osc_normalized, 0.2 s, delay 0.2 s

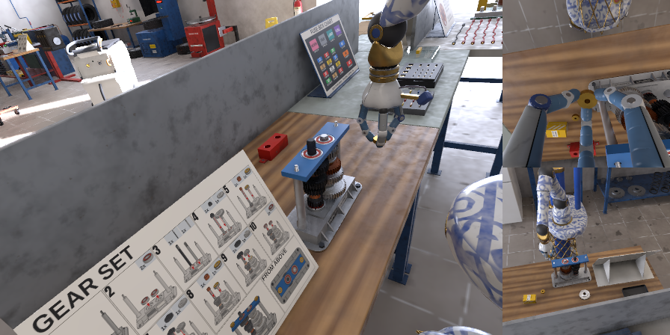R 406 -155 158, 0 0 -100, 63 77 0, 23, tips 0 -19 146, 18 12 146, -15 9 146. Base. Camera 231 540 555, 55 -63 -54, -81 -56 -17

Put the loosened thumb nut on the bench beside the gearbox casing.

[-0.024, -0.053, -0.302, 0.000, -0.002, -0.276, 0.88, 0.000, 0.000, 0.000, 0.000, 0.000, 0.000, 0.000, 0.000, 0.000, 0.000, 0.000, 0.000]
